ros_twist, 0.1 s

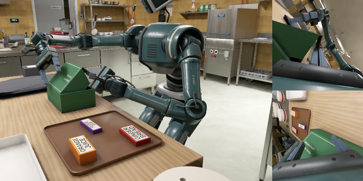R 596 -39 146, -6 67 -74, 48 -63 -61, 91. L 444 31 154, 23 -96 15, -68 -5 73, 2. Base. Camera 761 1019 372, -47 -84 -28, -87 49 -1

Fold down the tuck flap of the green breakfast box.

right_twist: {linear: {x: -0.034, y: 0.068, z: -0.101}, angular: {x: -0.05, y: -0.07, z: 0.01}}
right_gripper: {position: 0.091}
left_twist: {linear: {x: 0.000, y: 0.000, z: 0.000}, angular: {x: 0.00, y: 0.00, z: 0.00}}
left_gripper: {position: 0.000}
cmd_vel: {linear: {x: 0.000, y: 0.000}, angular: {z: 0.00}}
